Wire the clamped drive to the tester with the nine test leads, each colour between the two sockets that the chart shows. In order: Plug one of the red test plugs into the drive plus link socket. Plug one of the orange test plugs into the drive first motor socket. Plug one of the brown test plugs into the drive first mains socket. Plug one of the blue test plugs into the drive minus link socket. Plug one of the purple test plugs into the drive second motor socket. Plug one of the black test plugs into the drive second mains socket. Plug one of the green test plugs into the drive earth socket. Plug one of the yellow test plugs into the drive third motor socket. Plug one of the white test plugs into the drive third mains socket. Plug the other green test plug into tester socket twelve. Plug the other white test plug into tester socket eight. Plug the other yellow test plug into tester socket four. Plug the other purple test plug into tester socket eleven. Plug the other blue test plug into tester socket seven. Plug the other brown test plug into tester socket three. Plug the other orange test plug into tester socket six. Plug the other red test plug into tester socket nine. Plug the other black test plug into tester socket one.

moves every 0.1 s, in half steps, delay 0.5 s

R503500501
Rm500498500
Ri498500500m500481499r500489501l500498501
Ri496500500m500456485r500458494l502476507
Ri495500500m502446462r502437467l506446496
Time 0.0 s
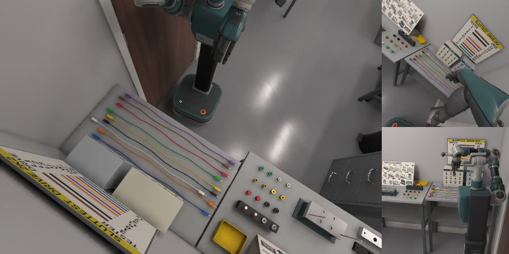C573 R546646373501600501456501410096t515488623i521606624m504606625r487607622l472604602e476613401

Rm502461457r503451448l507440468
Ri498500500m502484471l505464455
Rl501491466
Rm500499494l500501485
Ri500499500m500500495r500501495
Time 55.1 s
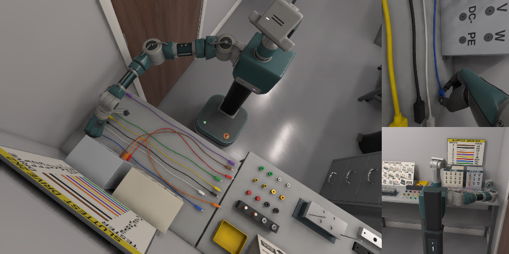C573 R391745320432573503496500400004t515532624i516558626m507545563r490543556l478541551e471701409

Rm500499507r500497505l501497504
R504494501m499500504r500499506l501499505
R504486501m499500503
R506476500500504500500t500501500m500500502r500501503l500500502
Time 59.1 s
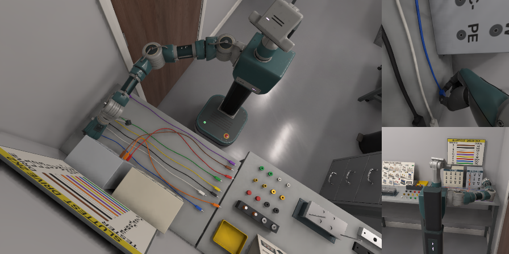C573 R391745320435573521470500405000t515535624i516557625m506544573r490541565l479539558e472701404

R562454515500462500500t502513496m500500497l500501498
R577460513500452500500t502516494i503483493m500500497r500501497l500501498
R584466508500448500500t502519493i503481492m500500497l500500498
R585470498500446500500t503522491i504478490l500501498
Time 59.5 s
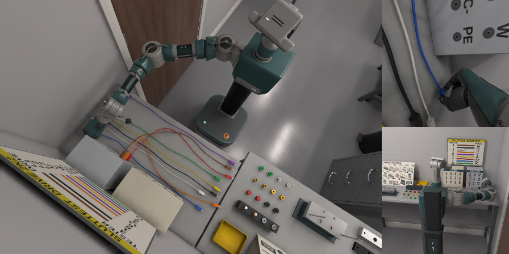C573 R392742320434573518473500404000t515536624i516557625m507544569r490541561l479540556e471700405

R583474488501446499500t503525490i504476489m500501498r499501499
R580478480501446499500t504527488i505474487
R578480473500446500500r500501499
R575486468500446500500i503473487r500501499e498502490
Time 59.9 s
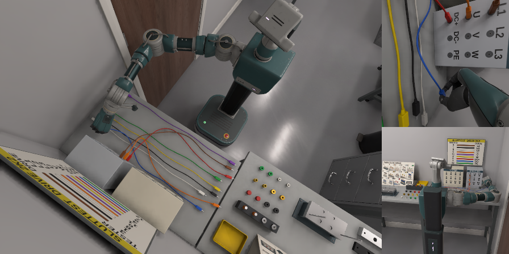C573 R405733322432573499502500400000t515535624i516557625m507544565r490541558l479541553e471696419

R567492461501446499500i504473487e494504471
R554498455500446497500
R535508449499450499500
R519516449500460500500
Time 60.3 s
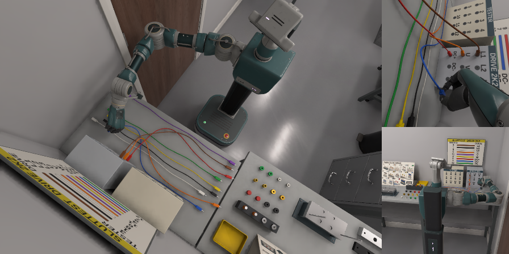C573 R422728318437573473540501408000t514537624i517557625m507545563r490542556l478542551e473694427

R505520456500472500500
R497516468500482500500t505519493i503479491
R496512480t504511496i501487495
R498506490500498500500
